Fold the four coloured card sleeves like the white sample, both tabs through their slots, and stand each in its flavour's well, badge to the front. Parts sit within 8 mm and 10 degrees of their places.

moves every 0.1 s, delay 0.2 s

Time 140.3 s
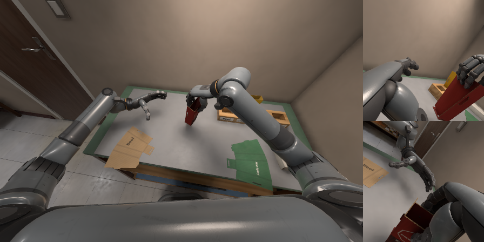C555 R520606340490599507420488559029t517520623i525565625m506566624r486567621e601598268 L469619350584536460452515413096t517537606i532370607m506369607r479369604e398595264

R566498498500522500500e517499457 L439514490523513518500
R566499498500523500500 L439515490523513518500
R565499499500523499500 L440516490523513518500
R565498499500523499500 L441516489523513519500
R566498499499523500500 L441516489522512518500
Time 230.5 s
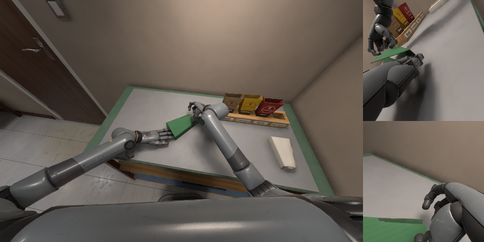C555 R515645360457590502491494599028t518516608i527577609m506544575r487540566e573619255 L468664320518598509410520462028t558397574i533357596m506347601r478356597e386592243

R490508499497468477500e506480541
R491506497499466478500
R491505496501465481500t499499500
R493503495503466487500
R495502495503471492500
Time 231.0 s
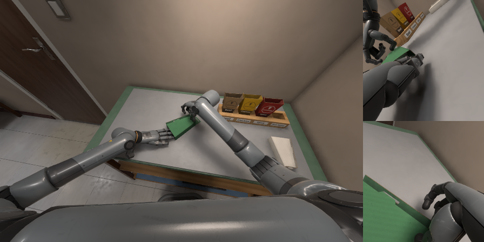C555 R512648358494599486445509583028t518516608i527577609m506544575r487540566e577611271 L468664320518598509410520462028t558397574i533357596m506347601r478356597e386592243

R497501498502483497500
hold
hold
hold
R500502501t500501500
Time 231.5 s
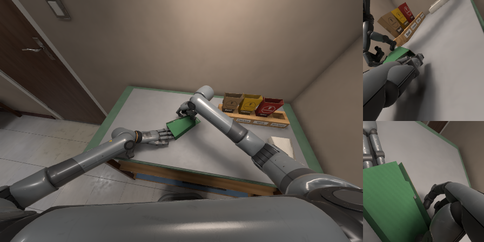C555 R511649356513599491418516555028t517515608i527577609m506544575r487540566e578605279 L468664320518598509410520462028t558397574i533357596m506347601r478356597e386592243

R500503500500500500500
R500503499500496500500
R499502498500491500500
R499501498500489500500
R499501498500489500500
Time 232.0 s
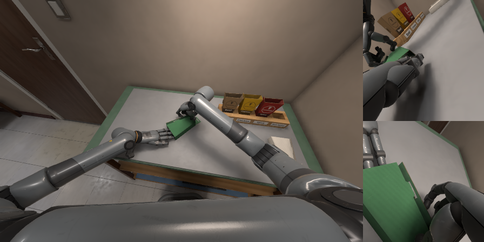C555 R510650356513599492417515553027t517516608i527577609m506544575r487540566e578605279 L468664320518598509410520462028t558397574i533357596m506347601r478356597e386592243

R499501498500490500500
R499502499500491500500
R499503499500492500500t500499500
R500504499499494500500
R500504499499496500500
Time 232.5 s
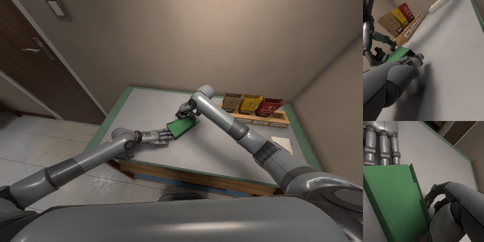C555 R510650355514599495408515536027t518516608i527577609m506544575r487540566e579603281 L468664320518598509410520462028t558397574i533357596m506347601r478356597e386592243

R500505500500496500500
R500505500500496500500t499499501
R500506499500497500500
R500505499500496500500i500501500
R500503499499496500500
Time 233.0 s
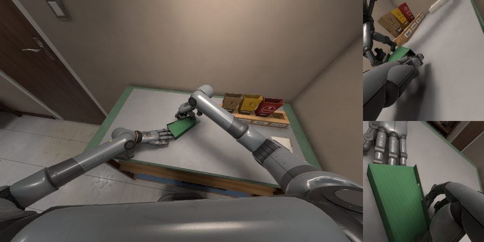C555 R510650355515599496405515528028t518516608i527577609m506544575r487540566e578602282 L468664320518598509410520462028t558397574i533357596m506347601r478356597e386592244

R501502499499496500500
R500501499500495500500
R500500499500495500500i500499500
R500500498500495500500t499500500 Lm500516515
R500500497500494501500i500498499
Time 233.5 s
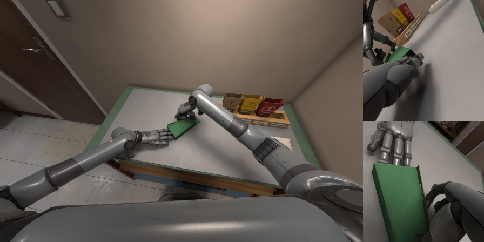C555 R510650354516599497404516521029t517515608i527578609m506544575r487540566e578601283 L468664320518598509410520462028t558397574i533357596m506347601r478356597e386591243

R499501497500494500500
hold
R499500500499501500500t501500500
R500500502499506501500
R500500503500510500500
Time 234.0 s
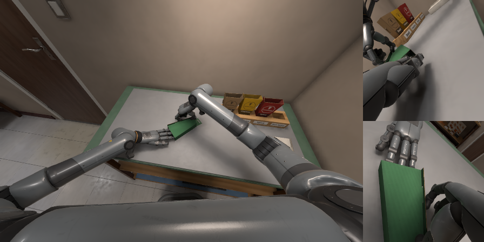C555 R510650354516599499402516513028t516515608i527576608m506544575r487540566e578601284 L468664320518598509410521462028t558397574i533357596m506347601r478356597e386591243

R501500504500513500500
R501500504500513500500i500501501
R501500504500513500500
R501499504500513500500
R501499504500514500500
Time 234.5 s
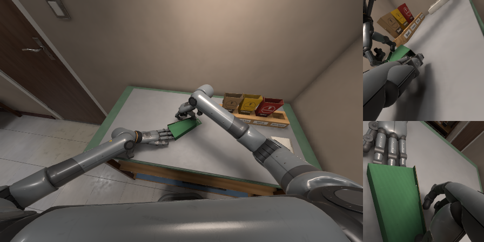C555 R510650354515599495406516531028t517515608i527576609m506544575r487540566e579603282 L468664320518598509410520462028t558397574i533357596m506347601r478356597e386591243

R501500504500513500500
R501500503500508500500
hold
hold
Lm499515515
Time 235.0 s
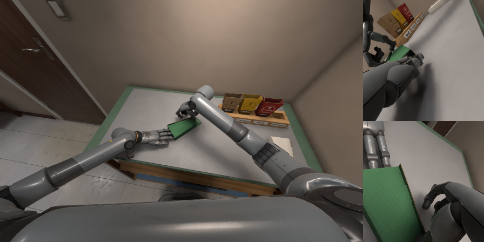C555 R510649356513599492415516551029t517515608i527577609m506544575r487540566e579605279 L468664320518598509410520462028t558397574i533357596m506347601r478356597e386591243

R500502501 L497506500
R500505501 L497497500
R500507501 L498488500m499517516
R500506501 L498490500m499517515
L497497499m499511509
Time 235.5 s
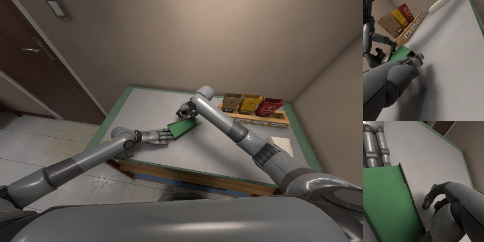C555 R510650356514599492415516551029t517515608i527577609m506544575r487540566e578605279 L468662320517598509409519462026t558397574i533357596m506351607r478356597e385591243

Rt499501500 L495500499m499508506r500498498
L493500498m499506504r500497497
L491501496m499504503r500497497
L489501494m499502501r500499499
L486500493m499500500
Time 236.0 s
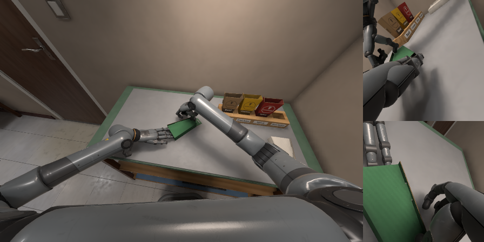C555 R510650356514599492415516551028t517516608i527577609m506544575r487540566e578605279 L466660319515599507409517462022t558397574i533357596m506359614r478355597e384589243

R499503500 L485497492m499499499r500501501
R500499500 L486486493m499498498
R501494500501500501500 L489475495500501501500m500494495
R505486502503498505500 L503471502500510502500m500492492
R511479503505496509500 L519473511500521503500m500493493
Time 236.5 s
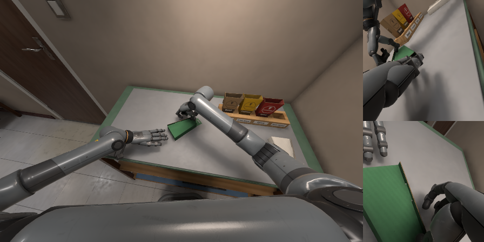C555 R511650355514599492415516551028t517516608i527577609m506544575r487540566e578605279 L459655315514599507409516462023t558397574i533357596m506357611r478356597e380582239

R519479506507494515500 L528480517501528504500m500495494
R527483509509493519500 L531488518501532504500
R530497512508494516500 L532491518501534505500
R529511514505497510500 L531490518501534505500m500499499
R523516513 L530491518501534505500
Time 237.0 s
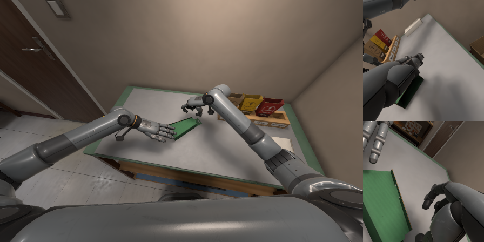C555 R520641360488599506410487542028t517516608i527577609m506544575r487540566e589605271 L471644322509600503401509513028t558397574i533357596m506348602r478356597e387583261

R516514509500499501500 L530492518501534505500
R508508504 L530491517501534505500
L529491516501532505500
R500500500 L526492513501528504500
L521494511501523504500
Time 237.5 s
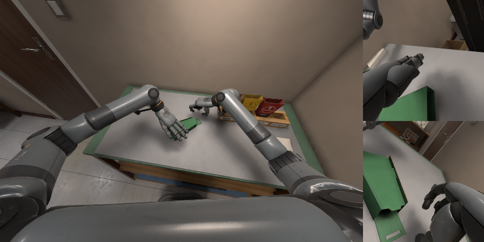C555 R528646364484598507410482540028t517516608i527577609m506544575r487540566e590604271 L486640330502600502424501565028t558397574i533357596m506347601r478356597e406584283

L515496509501517503500
L510497506501511502500
L505498503501506501500
hold
L499500500
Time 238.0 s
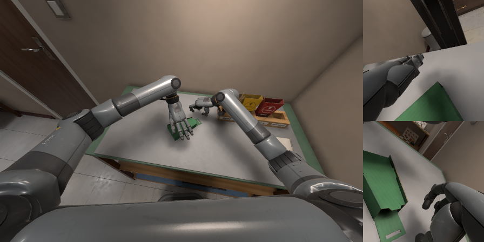C555 R528647364484598507410483540028t517516608i527577609m506544575r487540566e590604271 L495638336498600503451496587028t558397574i533357596m506347601r478356597e425579296

hold
hold
hold
R500500499
hold
hold
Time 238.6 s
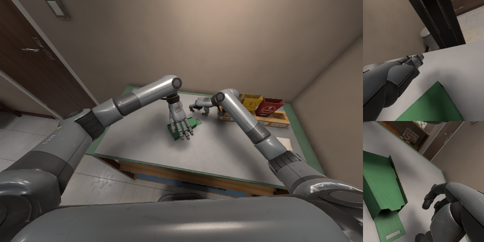C555 R528646364484598507410483540028t517516608i527577609m506544575r487540566e590604271 L495638336498600504451496587028t558397574i533357596m506347601r478356597e426579296

hold
Lt504502501i500501501
Lt523523512i500504504m500503502r500501501
Lt527560530i499508507m500507504
Lt499594540i499510508m500516505r501507505
Lt450608526i499508506m500516503r501508504
Lt439579507m500509500r501510504
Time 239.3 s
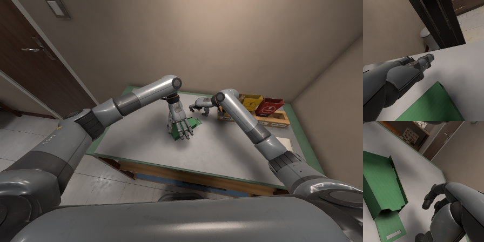C555 R528646364484598507410483540028t517516608i527577609m506544575r487540566e590604271 L495638336498600504451496587047t580420587i533362600m506351604r478356598e426579296

Lt458546490m500505499
Lt481522489m500503500r500504501
Lt489512490i500501500
Lt493503496i500502501m500501501r500501501
L501505500t496493506i499507506m500506506r501506506
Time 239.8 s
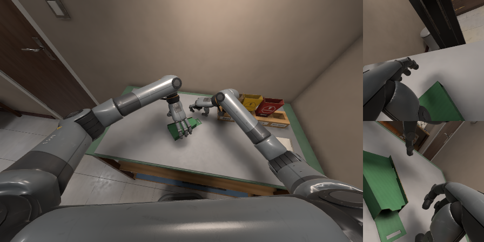C555 R528646364484598507410483540028t517516608i527577609m506544575r487540566e590604271 L495638336498600504451496587096t524533611i532369606m506368607r479369604e426579296

L501512500t499489509i499511510m500512510r501512510
L501517500500501500500t500487508i499511509m500513510r501513510
L502520501t500487506i499513509m500513509r501513509
L502519501t500499501i500502501m500500499r501505503
L501516500t500494503i500505501m500501499r500503502e505502500
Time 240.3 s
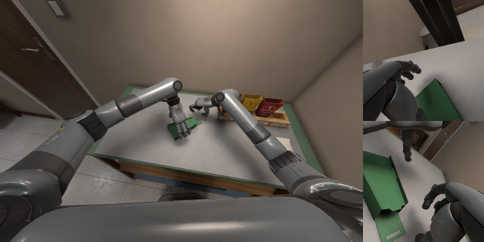C555 R528646364484598507410483540028t517516608i527577609m506544575r487540566e590604271 L495642336498600504451496587096t517526616i531380615m506379617r481380613e427581296

L501510500t500504498i500504503m500504503r500503502
Lt500498500i500503502m500503503r500503502
Lt500497501i500503502m500504503
Lt500499500
Lm500502501
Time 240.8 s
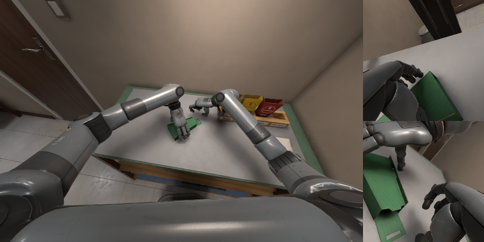C555 R528647364484598507410483540028t517516608i527577609m506544575r487540566e590605271 L496650336498600504452496588096t517521618i530387620m506386621r482388619e430582296

Lt500498501i500501500m500505503r500504502
Lt500495503i499505502r501506502
Lt500495503i499506501m500505502
Lt500494502m500506500r500504501
Lt500494502i500504500m500505500r501505500
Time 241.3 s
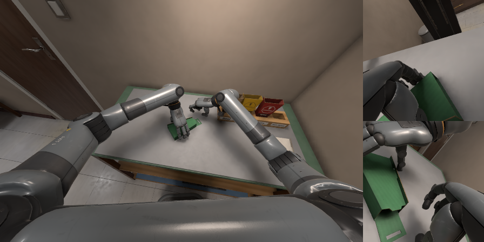C555 R528647364484598507410483540028t517516608i527577609m506544575r487540566e590605271 L496650336498600504452496587096t517517620i529397625m506391624r482392621e430582296

Li500504500m500505500r500505500
Lt500495502i500504500m500505501r500504500
Lt500491501i500504500m500505500r500505500
Lt500497501i500499500m500505500r500505500
L500500499t500501500m500504500r500505500
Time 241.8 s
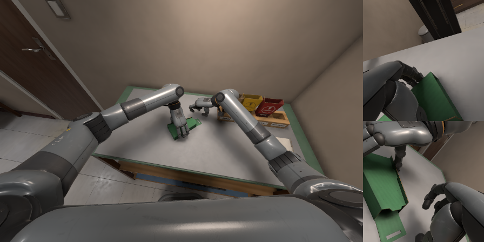C555 R528647364484598507410483540028t517516608i527577609m506544575r487540566e590605271 L496650336498600504452496587092t517510623i528404625m506399625r483400621e430582296

Lt500520491m500505500r500505500
Lm500505500r500505500
Lm500505500r500505500
Lm500505500r500505500
Lm500505500r500505500
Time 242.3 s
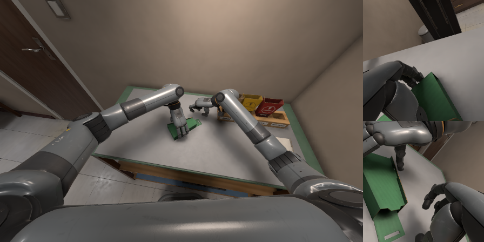C555 R528647364484598507410483540028t517516608i527577609m506544575r487540566e590605271 L496650336498600504452496587096t516525616i528403625m506407625r483408621e430583295

Lm500505500r500505500
Lm500505500r500505500
Lm500505500r500505500
Lm500505500r500505500
Lm500505500r500505500
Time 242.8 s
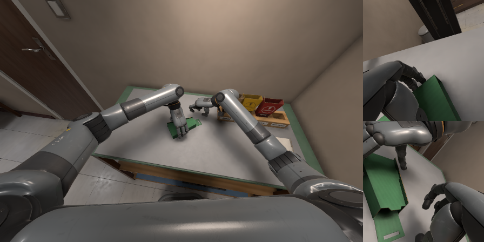C555 R528647364484598507410483540028t517516608i527577609m506544575r487540566e590605271 L496650336498600504452496587096t516530613i528403625m506415625r484417621e430583295

Lm500505500r500505500
L500500500m500505500r500505500
Lm500505500r500505500
Lm500505500r500505500
Lt500497501i500501500m500501499r499494500
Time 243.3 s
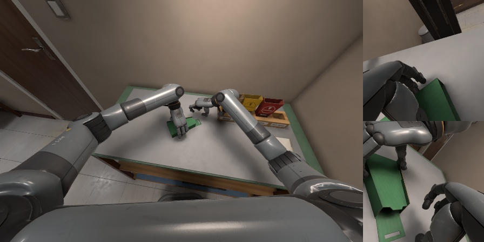C555 R528647364484598507410483540028t517516608i527577609m506544575r487540566e590605271 L496650336498600504452496588096t516530613i528403625m506422625r485423621e430583295

Lt500493504i500503500
Lt500490506i500505501m500501500
Lt500494504i500502501m500502500
R499502499 L499500499500500499500t500497502r500501500
R497508498500501500500 L497499497502500495500m500504499r500501500
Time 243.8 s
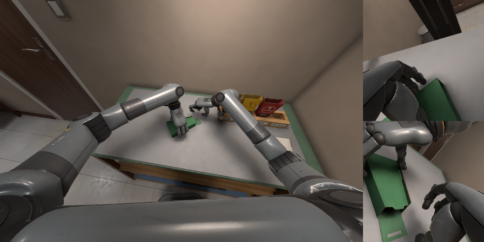C555 R528647364484598507410483540028t517516608i527577609m506544575r487540566e590605271 L496649336498600504452496587096t517528614i528406625m506423625r484419621e430582296

R496514496 L495497496504500492500t500498501
R495514496 L493496496505500491500t500497501i500501500
R496511497 L493496497504500492500t500496502
L497498498502501495500t500496502i500502500
R500502500500501500500 Lt499496502i500502500
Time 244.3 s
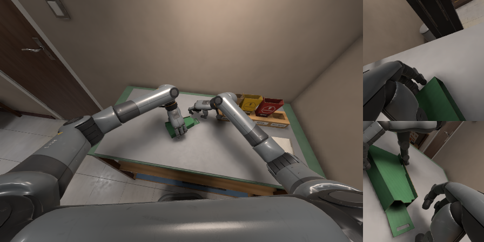C555 R526651362484598507411483541028t517516608i527577609m506544575r487540566e589606270 L494648335507599509451496587095t517527615i528406626m506425625r484420621e422584292

R500500500 Lm500503500
L500500500i500501500r500501500
L499500500499500501500t500497502i500502500m500505499
L501502501498499504500t500496502r500502500
L503503502496499508500i500502500m500505499
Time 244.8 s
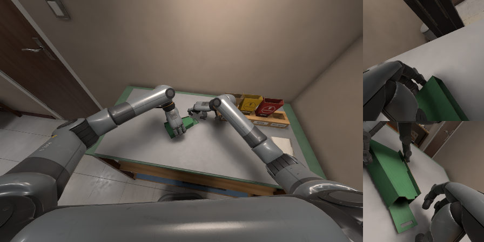C555 R525653362484598507411483542028t517516608i527577609m506544575r487540566e588607269 L493648335512599511452496588091t516524616i528409626m506425625r484420621e420585291

L503504502495500509500t500491502i500507499m500511498r500502500
L503505502495500508500m500511499
L502503501497500505500r500502500
L500502500
Lt498496501m500510498r500502500
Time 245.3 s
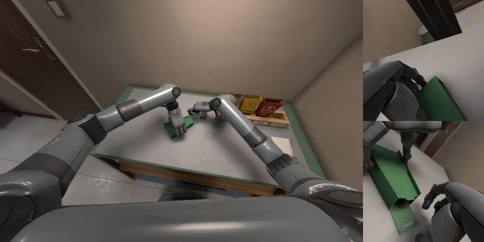C555 R525653362484598507411483542028t517516608i527577609m506544575r487540566e588607269 L494649335500600504452496587082t518519618i527416625m506424626r485422621e427583295

L500502500
Lt498497501m500507499
Lt500499500m500502500r500499500
Lt500501500i500499500m500499500r500498500
Lt500501500i500498500m500499500r500497500
Lt500502500i500497500m500498500r500497500
Lt500502499i500497500m500498499r500497500
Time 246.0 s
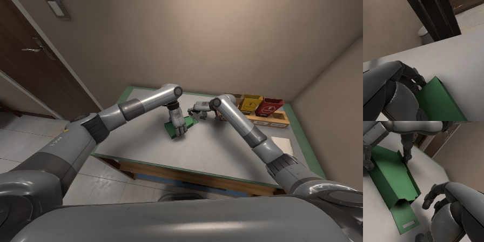C555 R526653362484598507411483542028t517516608i527577609m506544575r487540566e588607269 L494649335498600503452496588084t518520618i527417625m506423627r485423621e428583295

Lt500507497i501491500m500491499r499491500
Lt499512491i502484500m500485499r498482500
Lt499511491i502481497m500479499r498480500
Lt499509493i502485496m500480499r498478498
Lt498512493m500482497r499485497
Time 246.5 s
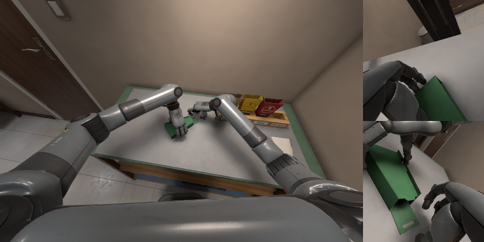C555 R526653362484598507411483542028t517516608i527577609m506544575r487540566e588607269 L494649335498600503452496588096t518522617i528401625m506410626r483408622e428583295

Lt498511495
Lt499504497
Lt500498502
Lt500497503
Lt500496503
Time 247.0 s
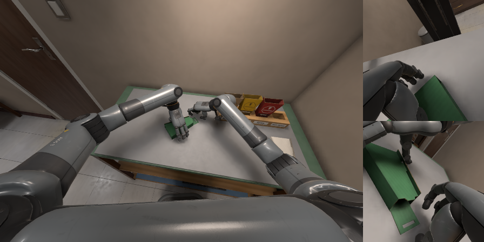C555 R526653362484598507411483542028t517516608i527577609m506544575r487540566e588607269 L494649335498600503452496588096t517530612i530390621m506389623r482389619e428583295

L500500500498500499500t500496502
L500500500493500496500t500495501
L500500501488500493500t500496501
L499499501486500492500t500495502
L499499501488500493500
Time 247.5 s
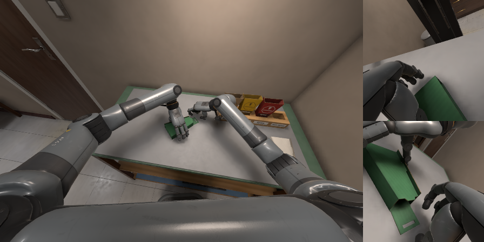C555 R526653362484598507411483542028t517516608i527577609m506544575r487540566e588607269 L494650335502600496452504588096t517523617i530390621m506388623r482389619e430583295

L500500500493500496500t500497502
Lt500498501
hold
hold
Lt500496503i499505503m500505502r500503502
